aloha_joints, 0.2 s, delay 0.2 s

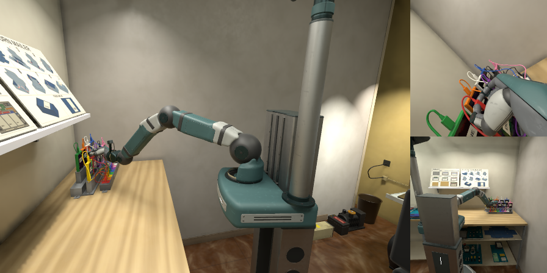R joints 29 68 67 -42 89, 811 -375 183, 99 14 -5, 14 -99 -2, 1, tips 17 36 106, 18 58 108, 6 45 63. Torso joints 650. Base. Camera 251 696 501, -6 -98 -20, -100 6 3
[0.503, 1.181, 1.177, -0.732, 1.553, 0.01, 0.017, 0.036, 0.106, 0.018, 0.058, 0.108, 0.006, 0.045, 0.063, 0.650, 0.000, 0.000, 0.000]

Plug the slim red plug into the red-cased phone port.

[0.501, 1.199, 1.156, -0.730, 1.553, 0.00, 0.018, 0.042, 0.104, 0.019, 0.053, 0.105, 0.006, 0.045, 0.063, 0.650, 0.000, 0.000, 0.000]
